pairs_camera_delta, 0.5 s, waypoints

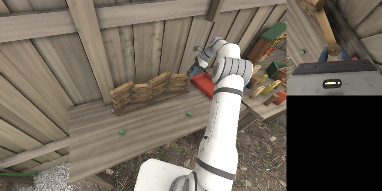R 335 -166 856, -42 56 72, 15 -73 66, 38. Base. Head 16 48. Camera 713, 0 -67 -74

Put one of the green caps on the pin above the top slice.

position x=+0 y=-2 z=-3 grip=+16 | base forward=+0 left=+0 turn_left=+0.0 | head pan=-0.1 tilt=+0.0
